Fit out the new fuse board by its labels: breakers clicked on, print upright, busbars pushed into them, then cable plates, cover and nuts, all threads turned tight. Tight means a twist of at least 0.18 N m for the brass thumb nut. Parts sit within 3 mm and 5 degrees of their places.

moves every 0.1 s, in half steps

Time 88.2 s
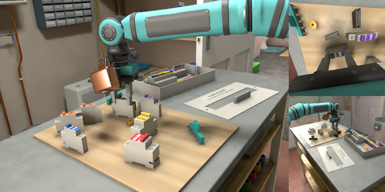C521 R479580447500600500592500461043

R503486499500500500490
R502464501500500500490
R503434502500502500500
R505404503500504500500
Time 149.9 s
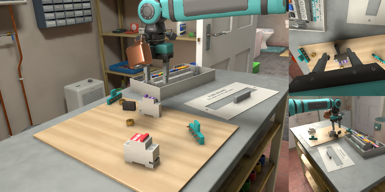C521 R508568460500600501583500445062

R455502401498490499500
R465510420499492502500
R480514450499496502500
R493514475
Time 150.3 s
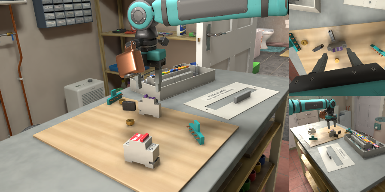C521 R501570447500600500586500448062

R499512493
hold
hold
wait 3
R503496502
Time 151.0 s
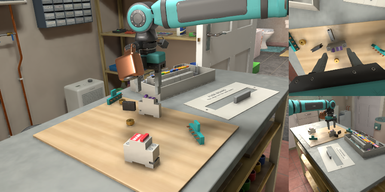C521 R501572446500600500586500449062

R505496503
hold
hold
hold
R504518500
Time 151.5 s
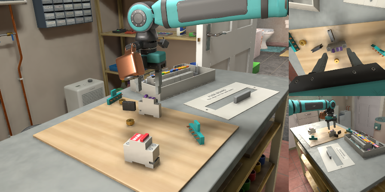C521 R501571447500600500586500449062

R503540499
R502548501
R502538501
R503518499
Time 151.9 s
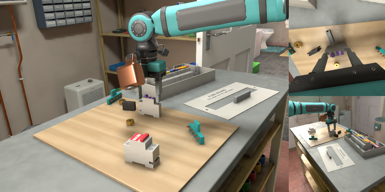C521 R501579447500600500586500449062

hold
R503498499
hold
hold
R503498499500500500460
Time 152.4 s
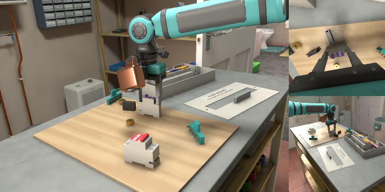C521 R501580447500600500586500449062

R503496499500500500460
R503496499500500500460
R503496502500500500460
R504496500500500500490
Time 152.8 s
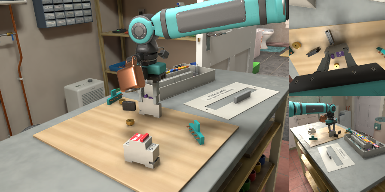C521 R502580447500600500586500449043

R503496499500500500490
R503484499500500500490
R502464501
R507434508500506500500
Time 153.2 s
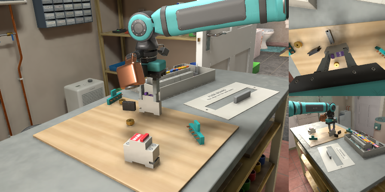C521 R502577447500600500586500448043

R511408518499518502500
R521402537500536500500
R530414556500556500500
R537436569500570500500
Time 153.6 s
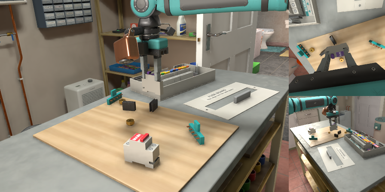C521 R505561454500600499570499428043

R540456575502576501500
R542472576502578501500
R542484576500578500500
R540490575500578500500
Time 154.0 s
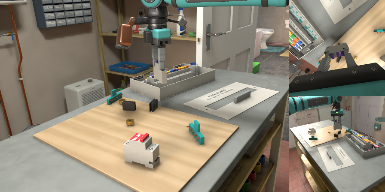C521 R512556468500600499526499404043

R540494575500578500500
R540496575503578499500
R540496575503578499500
R540496575501578498500
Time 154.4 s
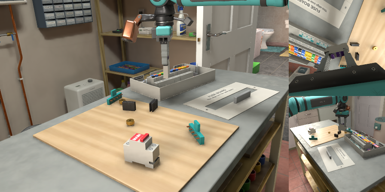C521 R519556482500600500477500403043

R540498575500576500500
R540498575500576500500
R540496575502578501500
R539496573503578499500
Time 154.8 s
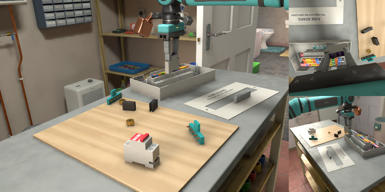C521 R526556496500600500433499426043

R539496573501578498500
R538498574500576500500
R540498575500576500500
R540498575500578500500
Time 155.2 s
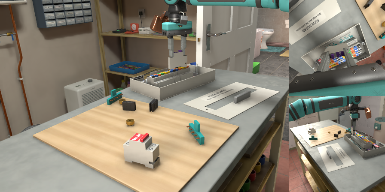C521 R533556510500600499406499467043

R540496575501578498500
R538498574501578498500
R538498574501578498500
R539498573500578500500
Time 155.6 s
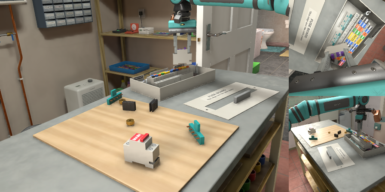C521 R540556524500600499401500517043

R539498573500578500500
R538502574500576500500
R538502574501576498500
R534508565501570498500
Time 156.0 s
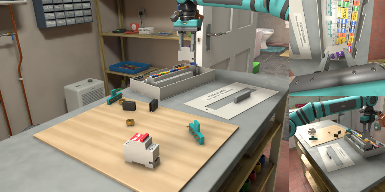C521 R547557538500600499421500562043

R526516551501556498500
R519518531500536500500
R510518515
R503510502
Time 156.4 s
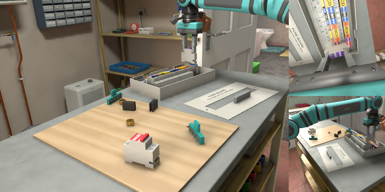C521 R550561544500600499436500577043

R499504497503500499500
hold
hold
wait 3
R498496495
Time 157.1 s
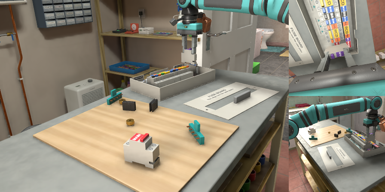C521 R550561544500600500436500577043

hold
R498496495
hold
hold
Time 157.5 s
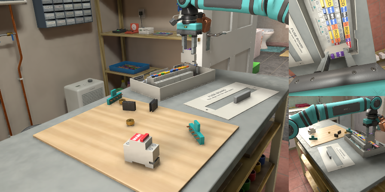C521 R550561544500600500436500577043

R498520495
R498542495500502500500
R498560495
R498562496
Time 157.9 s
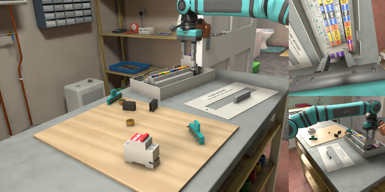C521 R550568543500600500437500577043

R498556496
R497550494
R498538495
R500530496
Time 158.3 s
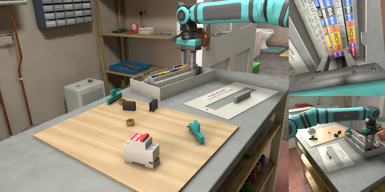C521 R549579543500600500437500577043

R499530497
R499536497
R499540497
R498544499
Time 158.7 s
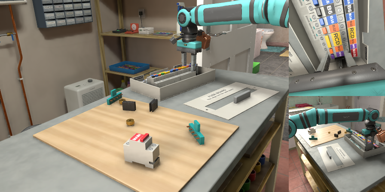C521 R549581543500600501437499578043

R499520497
R499498497
R499492497
hold
hold
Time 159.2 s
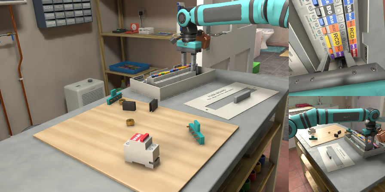C521 R549581543500600500437499578043

hold
R499492497498500499519
hold
hold
hold
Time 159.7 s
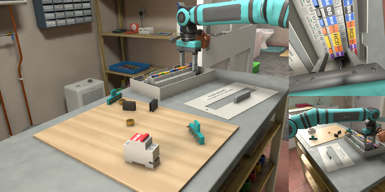C521 R549580543500600500437500577062

R502486497
R500464496
R494446478500498500500
R484438447500496500500
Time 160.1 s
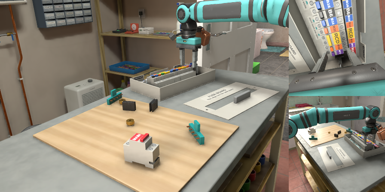C521 R549575542500600500437500577062

R473448414500494500500
R466464389500492500500
R460482379500492500500
R460490376500492500500
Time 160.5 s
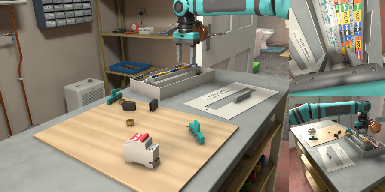C521 R543568524500600500433500574062

R461494374500492500500
R461496374500492500500
R461496374500490500500
R460496376499490502500
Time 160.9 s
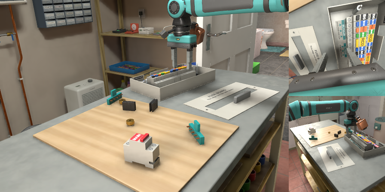C521 R535568502501600500429500571062

R460498376499490502500
R460496376499492502500
R461498374500492500500
R462496375500492500500
